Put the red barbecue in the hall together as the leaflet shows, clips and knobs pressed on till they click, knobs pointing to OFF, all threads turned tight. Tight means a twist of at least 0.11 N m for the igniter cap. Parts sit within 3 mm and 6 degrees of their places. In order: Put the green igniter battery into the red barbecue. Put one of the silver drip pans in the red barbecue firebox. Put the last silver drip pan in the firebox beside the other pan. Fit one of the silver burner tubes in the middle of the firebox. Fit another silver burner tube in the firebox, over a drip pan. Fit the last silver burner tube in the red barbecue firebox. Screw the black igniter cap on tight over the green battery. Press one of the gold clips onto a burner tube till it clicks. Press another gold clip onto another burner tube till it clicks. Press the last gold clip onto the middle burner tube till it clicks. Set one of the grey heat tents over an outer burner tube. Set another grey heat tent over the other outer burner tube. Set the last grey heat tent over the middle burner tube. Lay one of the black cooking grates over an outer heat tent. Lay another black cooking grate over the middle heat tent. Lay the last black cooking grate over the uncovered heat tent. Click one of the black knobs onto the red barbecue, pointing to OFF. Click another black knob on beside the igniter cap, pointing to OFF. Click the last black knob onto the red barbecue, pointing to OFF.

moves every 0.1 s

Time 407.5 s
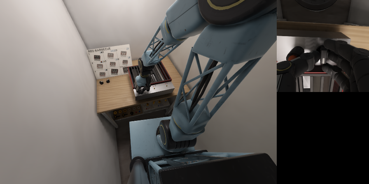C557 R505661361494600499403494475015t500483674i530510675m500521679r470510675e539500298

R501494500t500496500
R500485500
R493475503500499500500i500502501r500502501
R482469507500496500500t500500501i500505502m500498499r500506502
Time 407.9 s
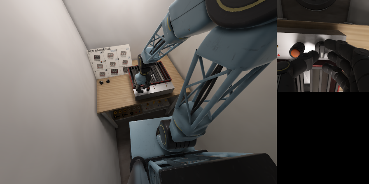C557 R503654362494600499404494474018t500479674i530511676m500521679r470511676e539499293

R466475514500491500500t500501501i500506502r500507502
R451487520500487500500i500505502m500498499
R441498525500483500500i500504501r500503501
R438501526501480500500r500502501
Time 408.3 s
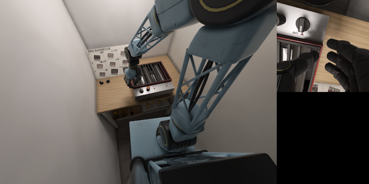C558 R483649370495600498411494455016t500480675i530517678m500519678r470517677e536501299

R439500525502478500500
R439500524502476501500
R439501525501475501500
R439501525501475501500
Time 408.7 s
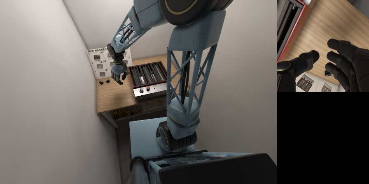C557 R458649380496600498431495428015t500480675i530518678m500519678r470517678e527507316

R439500525502475500500
R439501524502474501500
R439503525502474501500
R440506526501475501500
